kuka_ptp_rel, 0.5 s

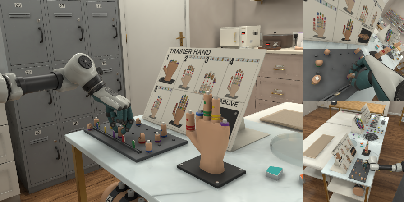R joints 4 9 83 -25 -71 68, 429 -384 40, 0 0 -100, 46 -89 0, 9, tips 15 34 124, 24 59 126, 6 58 125, -10 40 64, -21 39 58. Torso joints 453. Base. Camera -164 -984 331, 76 60 -24, 61 -79 -5

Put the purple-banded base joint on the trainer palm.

PTP_REL {A1 -0.15, A2 0.23, A3 2.29, A4 0.52, A5 -1.94, A6 -0.94}
GRIP(0.0)
SET_thumb({thumb_x 0.0, thumb_y -1.8, thumb_z 0.7})
SET_ring({ring_x 0.1, ring_y 0.0, ring_z -5.0})
SET_little({little_x -0.4, little_y 0.8, little_z -3.3})
